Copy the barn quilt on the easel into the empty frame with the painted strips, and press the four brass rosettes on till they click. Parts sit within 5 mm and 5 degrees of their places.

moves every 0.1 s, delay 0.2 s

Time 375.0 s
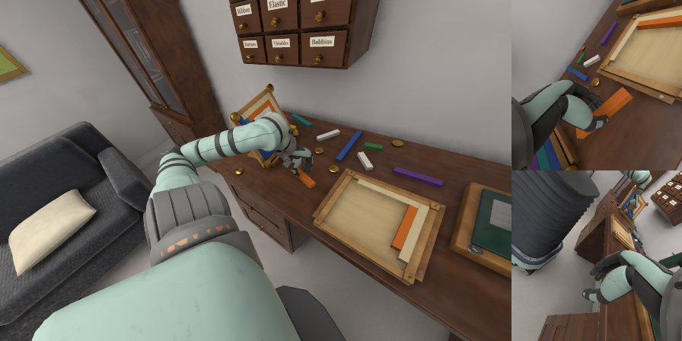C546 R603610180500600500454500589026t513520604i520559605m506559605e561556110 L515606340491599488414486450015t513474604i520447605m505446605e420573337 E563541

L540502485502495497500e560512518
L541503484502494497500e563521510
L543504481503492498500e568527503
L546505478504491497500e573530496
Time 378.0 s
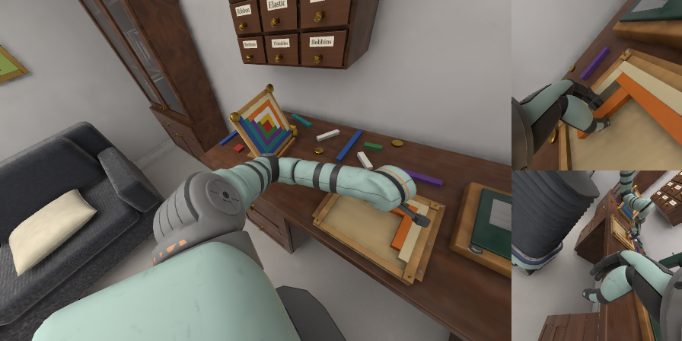C546 R602610180500600500454500589026t513520604i520559605m506559605e561556110 L566623317501600500433500426023t512479604i519442605m506443605e484593338 E563541

L497498499508501493500m500496501
L496497497516501487500m500496501
L495496497518501485500m500500501
L495497497515501486500t501501500m500501500
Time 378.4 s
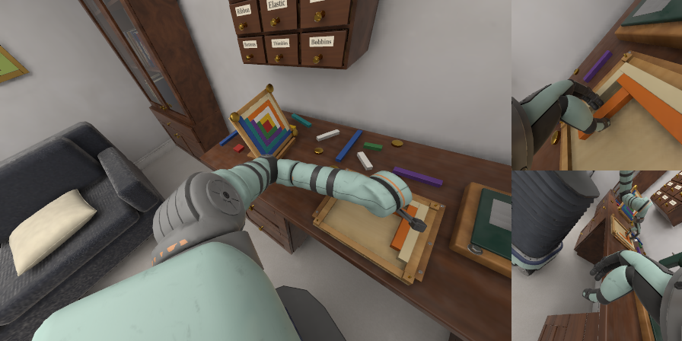C546 R602610180500600500454500589026t513520604i520559605m506559605e560556110 L566623317508599509433512427025t512478604i519442605m506440605e483594337 E563541

L500499501509500491500m500502500
L505500506e509492504
L507500508e511489506
L507500508e510490504
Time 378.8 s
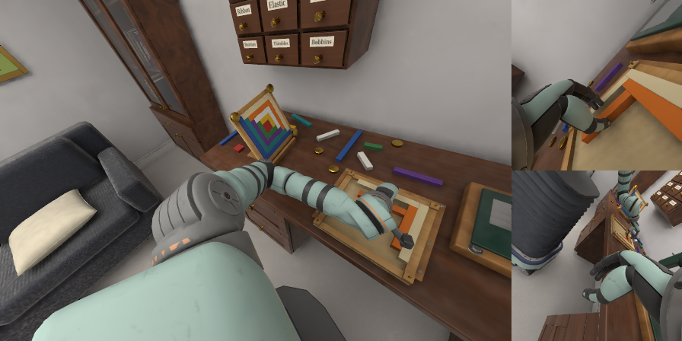C546 R602610180500600500454500589026t513520604i520559605m506559605e561556110 L566622318524593526436536432025t513479604i519442605m506441606e480597336 E563541

L505500506
L502500503
L499499500
L497498498
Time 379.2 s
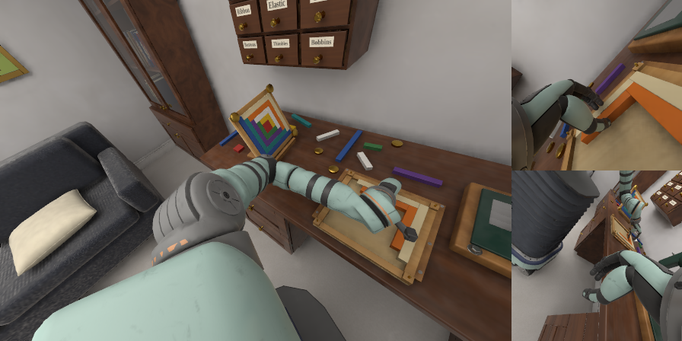C546 R602610180500600500454500589026t513520604i520559605m506559605e561556110 L570622321524593527436536432025t513479604i519442605m506441606e482594338 E563541

L496500497
hold
L498500500
hold
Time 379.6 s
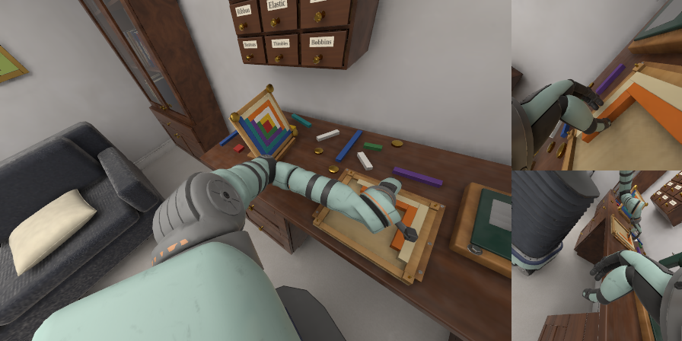C546 R602610180500600500454500589026t513520604i520559605m506559605e561556110 L569621320524593526436536432025t513479604i519442605m506441606e482594338 E563541

hold
hold
L498500499
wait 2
L498492500
L497484504
L495475516499497500500e504486509
L493471530498493501500t500503501i501497500m500498500e502481512
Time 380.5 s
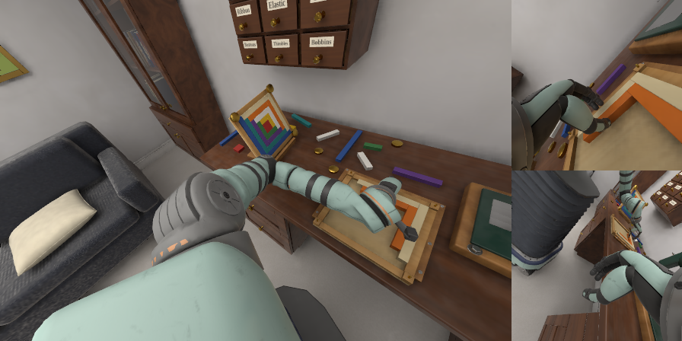C546 R602610180500600500454500589026t513520604i520559605m506559605e561556110 L569620321524593526436536432025t513479604i519442605m506441606e482594338 E563541

L491478544497488503500i501496500m500497500e499482512
L489487554496484504500t500503500e497483511
L488493558495482503500e497485509
L488497559494481503500e500487507
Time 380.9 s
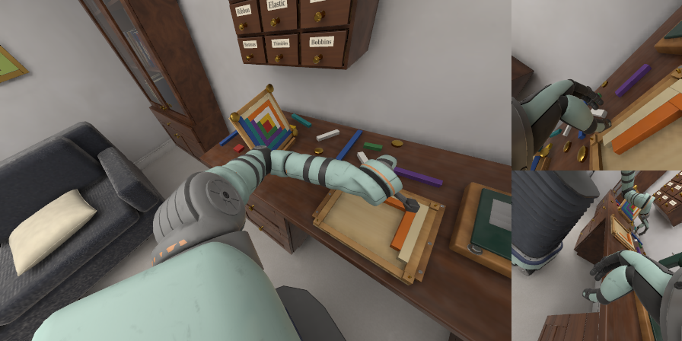C546 R602610180500600500454500589026t513520604i520559605m506559605e561556110 L567609333520595526443532424029t513481605i520440605m506440606e479587343 E563541

L488499559494481503500e504489505
L488500559494481502500e508490503
L487501557494480502500e512491501
L487503556494480501500
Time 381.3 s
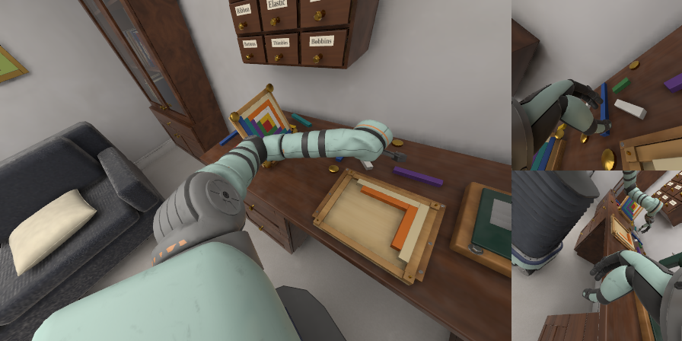C546 R602609180500600500454500589026t513520604i520559605m506559605e561556110 L562607360508598521465522409032t513483604i520438605m506438606e475581347 E563541

L488505555494481501500
L488507553494482500500
L488510548494482500500
L489514542495483500500
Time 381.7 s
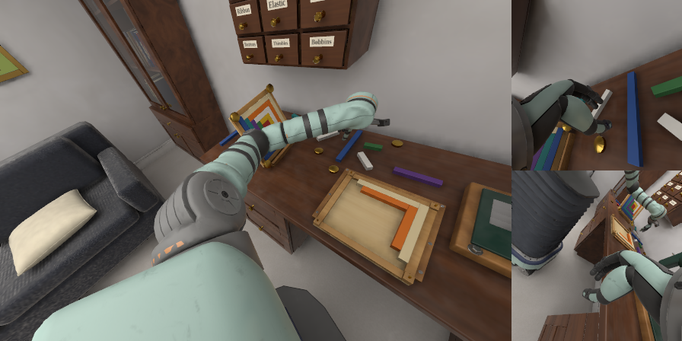C546 R602610180500600500454500589026t513520604i520559605m506559605e561556110 L556608388500599510497510401032t513483604i520438605m506438606e479576348 E563541

L491517531496486499500
L493518519497489499500
L495516508499493500500
L496512501500496500500
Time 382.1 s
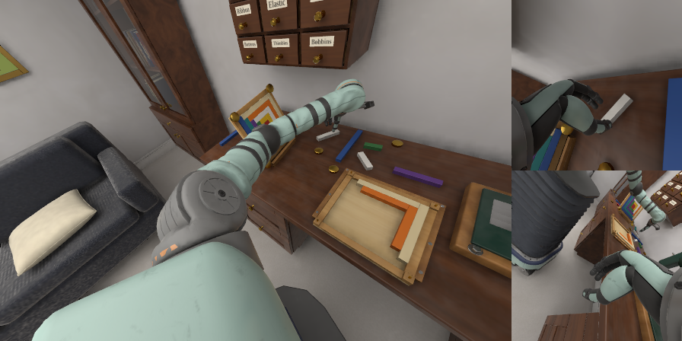C546 R602610180500600500454500589026t513520604i520559605m506559605e560556109 L553613404500600502519502402032t513483604i520438605m506438606e486574347 E563541

hold
L496502496
hold
hold
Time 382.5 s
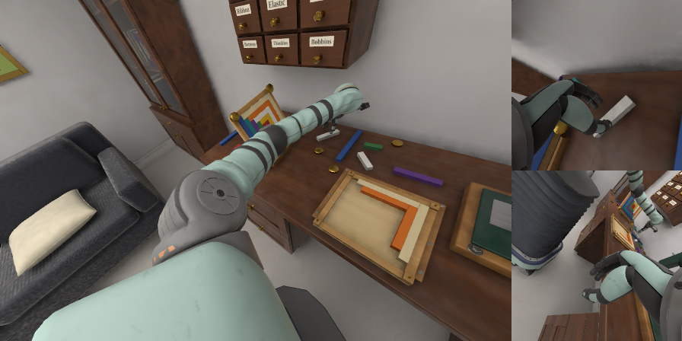C546 R602610180500600500454500589026t513520604i520559605m506559605e560556109 L553618407500600500526500404032t513483604i520438605m506438606e490574345 E563541

hold
hold
L498500497
hold
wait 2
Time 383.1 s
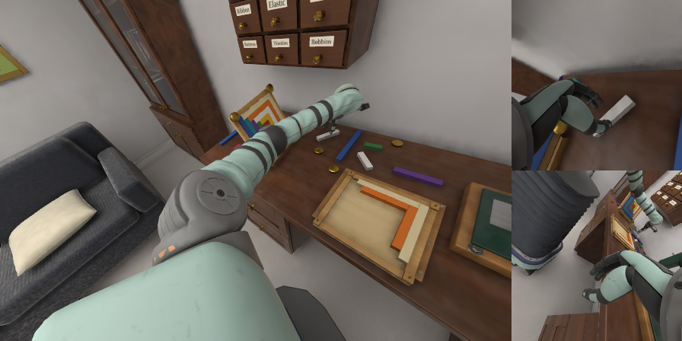C546 R602610180500600500454500589026t513520604i520559605m506559605e560556110 L553619407500600500526500403032t513483604i520438605m506438606e490574345 E563541

L497504496
L498508495
L498511495
L498512496499500499500
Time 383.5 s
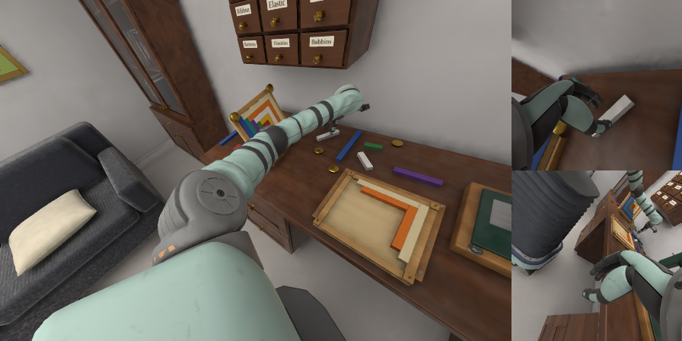C546 R602610180500600500454500589026t513520604i520559605m506559605e561556110 L553620407499600500526500403032t513483604i520438605m506438606e490574345 E563541

L497510496
L496506496t500497500i500503500m500504500
Lt500491500i500509500m500506500
Lt500495500
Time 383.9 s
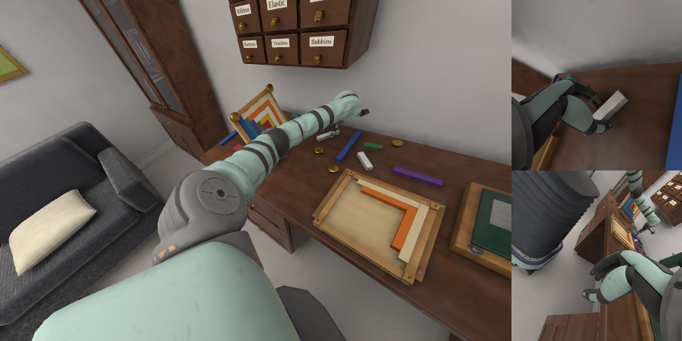C546 R602610180500600500454500589026t513520604i520559605m506559605e560556110 L553624407500600500526500403032t513483604i520438605m506438606e491576344 E563541

Lt500496500m500506500
Lt500497500i499504500m500506500
hold
Lt500500499m500501499
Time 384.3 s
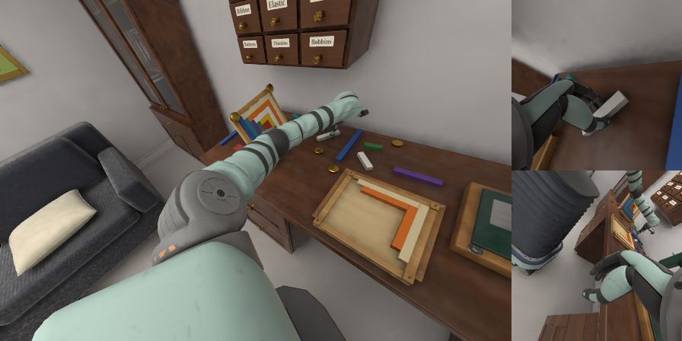C546 R602610180500600500454500589026t513520604i520559605m506559605e560556110 L553625407500600500526500403019t513477604i520446606m506445606e491576344 E563541

Lt500494498i500504499m499503498
Lt501487496i499507498m499506497
Lt502484495i499508497m499507497
hold
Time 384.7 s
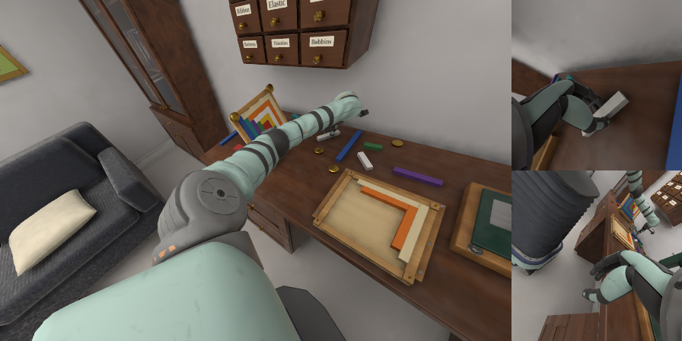C546 R602610180500600500454500589026t513520604i520559605m506559605e560556110 L553625407500600500526500403016t513477604i520448606m505447605e491576344 E563541

L497494496500503500500t502485496i499508497m500508497
L497486494500506500500t501485496
L498480488500513499500
L501477479500520499500e487495506
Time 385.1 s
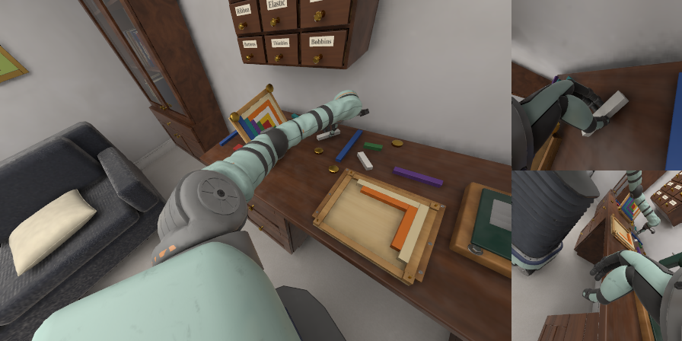C546 R602610180500600500454500589026t513520604i520559605m506559605e560556109 L553623406500600500523500403015t513475604i520448605m505448605e490576345 E563541

L502482469500526500500
L503490460499529500500
R497500497 L505496454499531500500
L505500452499531500500
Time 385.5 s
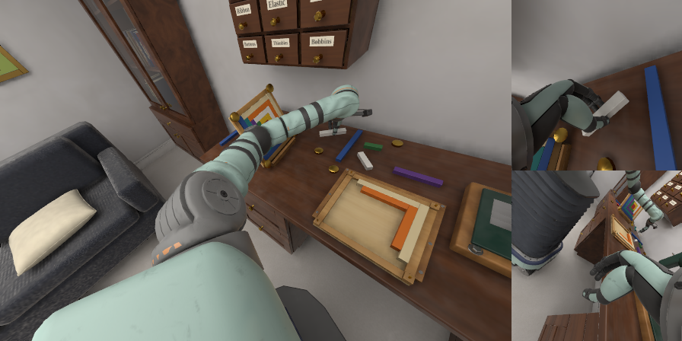C546 R602609180500600500454500589026t513520604i520559605m506559605e561556110 L555614393500600501484501401015t513475604i520448605m505448605e476575349 E563541

L505500451499531500500
L505499451499532500500
L504499452499532499500
L504498453499532499500
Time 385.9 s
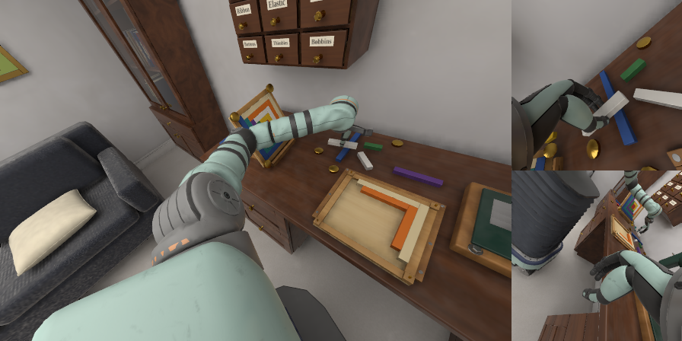C546 R602609180500600500454500589026t513520604i520559605m506559605e560556109 L558614375500600501445501417015t513475604i520448605m505448605e468575350 E563541

L504497454498532500500
L504496455499532500500
L503496456499532500500
L502497456499532500500
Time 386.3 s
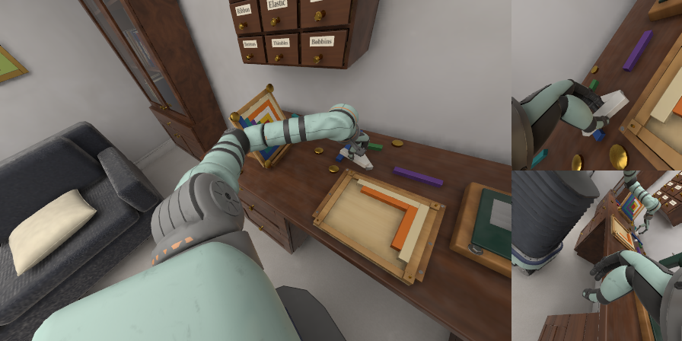C546 R602609180500600500454500589026t513520604i520559605m506559605e561556110 L560613354500600500412500452015t513475604i520448605m505448605e463575350 E563541

L502499455499531500500
L503500454499531500500
L503500454499532500500
L502502453499532500500
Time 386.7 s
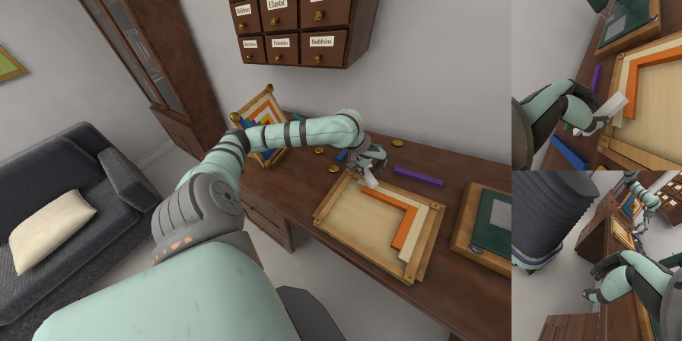C546 R602609180500600500454500589026t513520604i520559605m506559605e561556110 L562612335500600500400500498015t513475604i520448605m505448605e464575350 E563541

L502504454499531499500
L502506457500530500500
L501507465500526500500
L501508475499521500500
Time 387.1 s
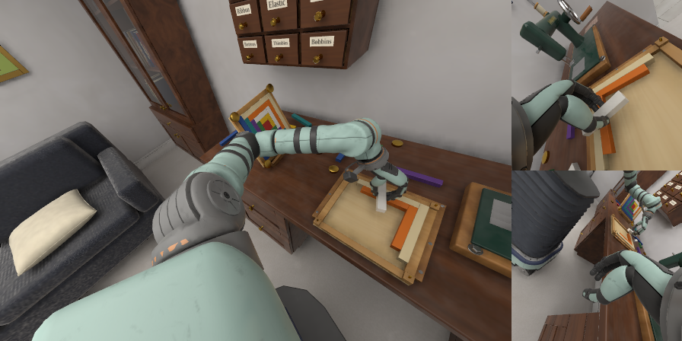C546 R602609180500600500454500589026t513520604i520559605m506559605e561556110 L563613315500600500411500545015t513475604i520448605m505448605e471578349 E563541

L500508485499513500500
L499507492499507500500
L498504497
hold
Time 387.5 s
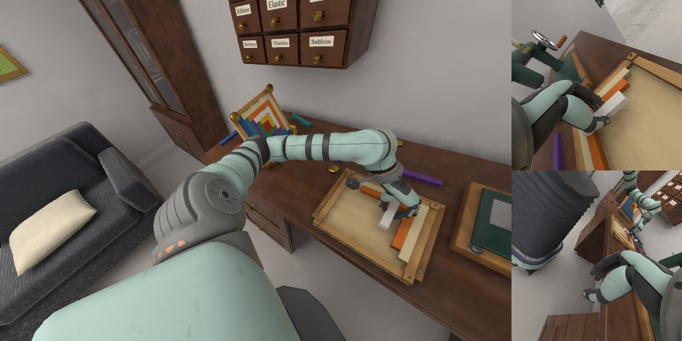C546 R602610180500600500454500589026t513520604i520559605m506559605e560556110 L564616305500600500426500567015t513475604i520448605m505448605e478581346 E563541

hold
hold
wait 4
L498506500
L497511499500499500500
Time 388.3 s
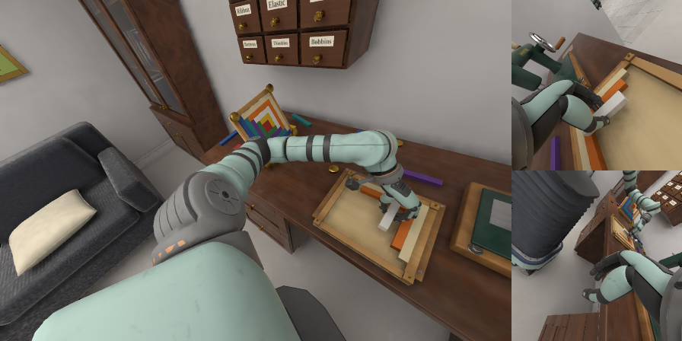C546 R602610180500600500454500589026t513520604i520559605m506559605e560556110 L564617305499600499427500568015t513475604i520448605m505448605e478582346 E563541

L497512499
L498511500m499507497
L500509502
L501506502t501488496i499506498m500505498
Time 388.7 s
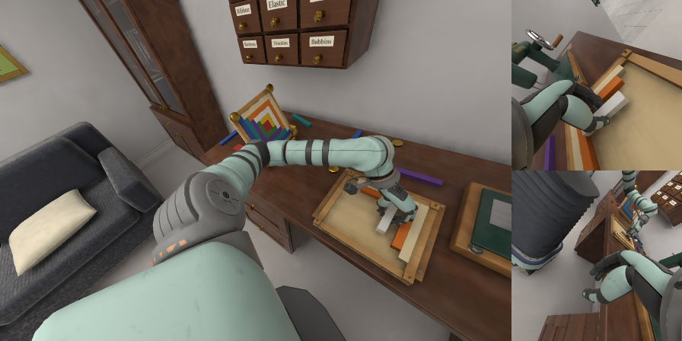C546 R602610180500600500454500589026t513520604i520559605m506559605e560556110 L563621305499600499426500568015t513475604i520448605m505448605e477584345 E563541

Lt500496499i500502499m500502499
Lt500501500i500499500m501500500
Lt500501500i500499500m500499500
Lt500502500i500498500m500498500
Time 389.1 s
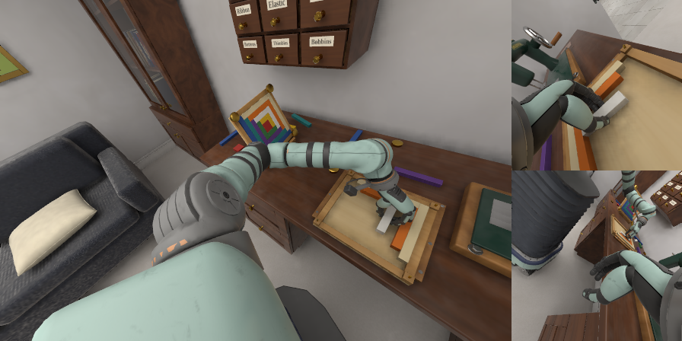C546 R602610180500600500454500589026t513520604i520559605m506559605e560556110 L564623305499600499426500568016t513476604i520448605m505448605e477586344 E563541

Lt500502500i500497500m500497500
Lt500503500i500496500m500495500
Li500497500m500495500
Lt500501500m500494500
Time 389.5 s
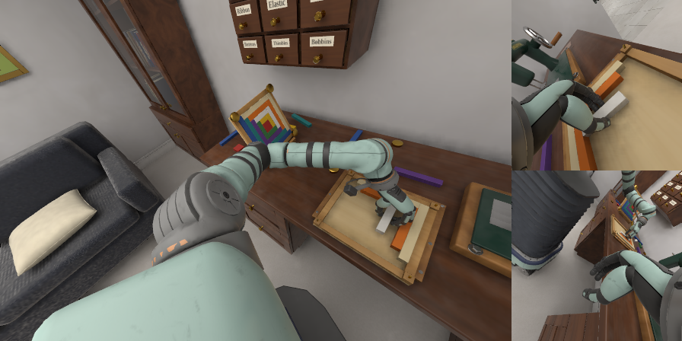C546 R602609180500600500454500589026t513520604i520559605m506559605e561556110 L564623305499600499426500568020t512479604i520445605m505447605e477585344 E563541

hold
L498501500498500499500t500499500m500495501
L497499501492501492500m500495502e493516492
L496497502487501484500
L495497503485500482500i500499500m500499500
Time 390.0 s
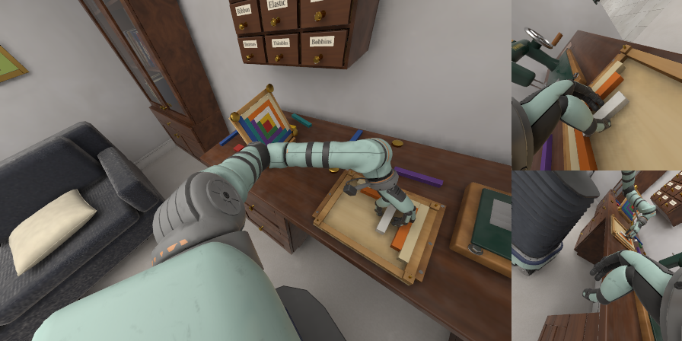C546 R602610180500600500454500589026t513520604i520559605m506559605e561556110 L564623305500600498426501568024t512480604i520443605m505443604e477586344 E563541

L496498504486500484500m500501500
L501499500492500490500
L505500495
L507501492m500501500
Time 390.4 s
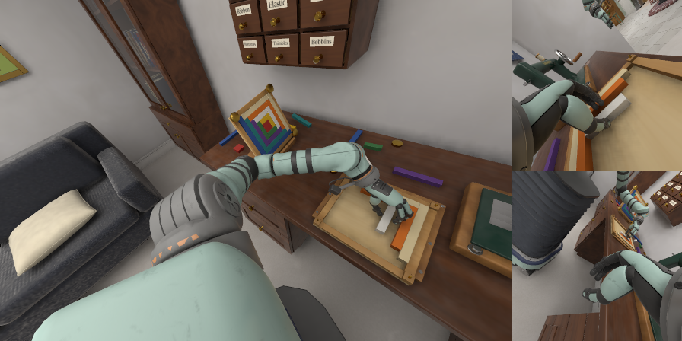C546 R602609180500600500454500589026t513520604i520559605m506559605e561556110 L564621306523595477431533565025t513479604i520443605m505440605e465595339 E563541

L508500492
L505499494
L502500496
L499499499
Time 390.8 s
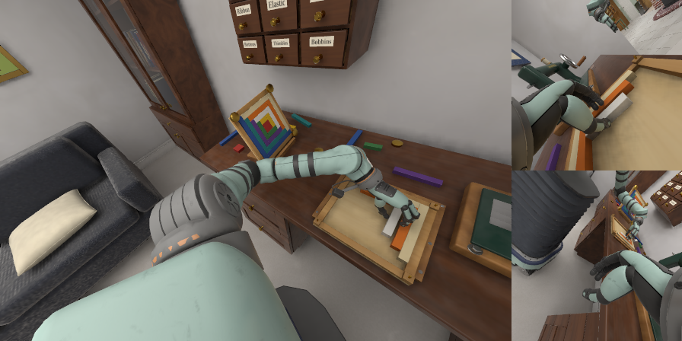C546 R602610180500600500454500589026t513520604i520559605m506559605e560556110 L567621303526593476432536564025t513479604i520442605m505441605e467597338 E563541

L497499502
L497499502
hold
hold
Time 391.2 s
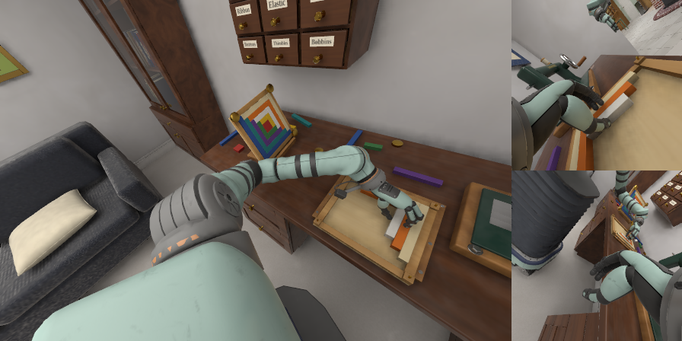C546 R602610180500600500454500589026t513520604i520559605m506559605e560556110 L568621303526593476432536564025t512480604i520442605m505441605e468597338 E563541

hold
L498493501
L498485503500499500500
L500477514501496501500
L502473526502493503500t500503500i500497500m500497500
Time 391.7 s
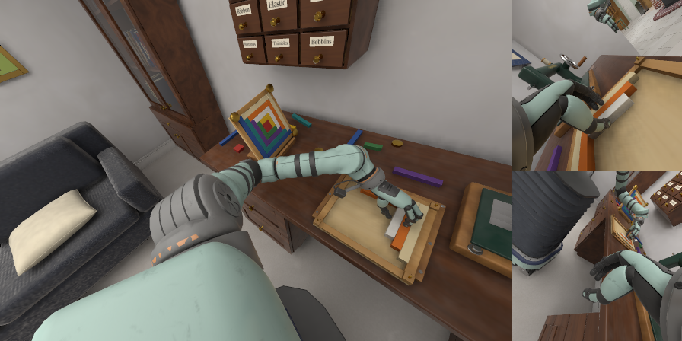C546 R602610180500600500454500589026t513520604i520559605m506559605e560556110 L568620303526593476432536564025t513480604i520442605m505441605e468596339 E563541

L503480539503488505500i500496500
L504490548505483506500t500503500
L504496552505481507500
L504499552504481508500
